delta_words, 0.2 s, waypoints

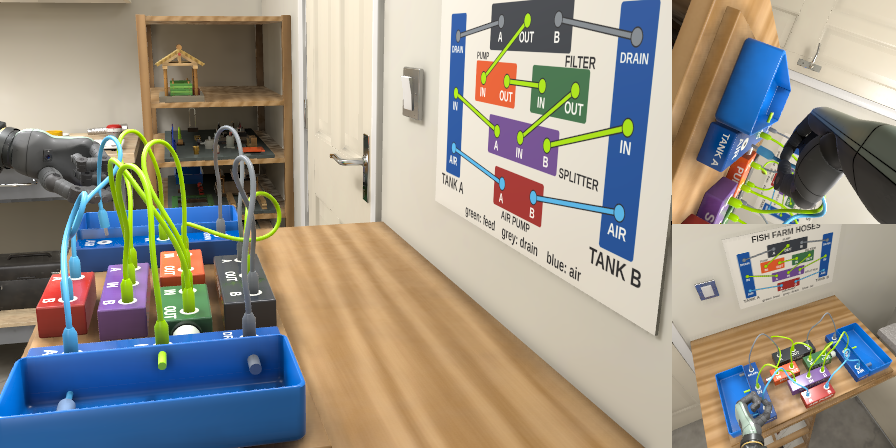R -356 242 1083, 71 32 -63, 66 1 75, 0, tips 21 46 130, 25 62 131, 8 54 76, -13 51 68. Base. Camera 371, 0 25 97, 100 0 0

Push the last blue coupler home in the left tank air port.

R right 1 down 1 away 1 tipnear 1 ccw 1 tipleft 2t504526483i505478484m500499501r500499500 B500500500
